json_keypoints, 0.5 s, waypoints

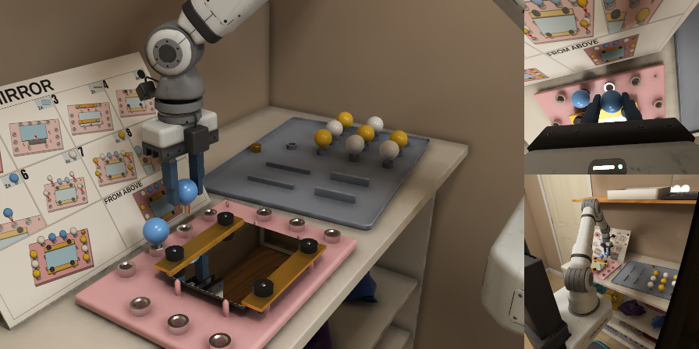R 603 277 94, 0 -1 -100, -11 -99 1, 38. Base. Camera 59 841 475, 52 -74 -41, -82 -58 0
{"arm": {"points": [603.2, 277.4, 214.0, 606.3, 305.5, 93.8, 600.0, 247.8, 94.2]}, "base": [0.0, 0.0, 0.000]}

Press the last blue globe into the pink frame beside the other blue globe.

{"arm": {"points": [604.2, 282.1, 193.6, 605.5, 292.0, 73.6, 603.3, 271.9, 73.6]}, "base": [0.0, 0.1, 0.000]}
